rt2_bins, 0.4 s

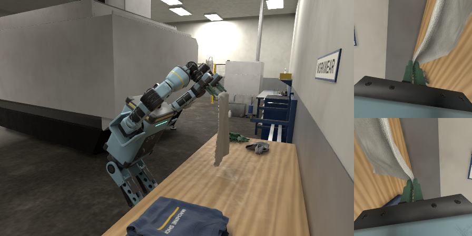R 585 -125 1321, 75 0 -66, 66 1 75, 4. L 577 119 1323, 76 1 -65, -65 0 -76, 4. Base. Camera 922 -1373 1449, -41 89 -20, 91 42 2

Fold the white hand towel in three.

0 119 128 122 128 131 128 255 119 128 123 128 131 128 255 128 128 128
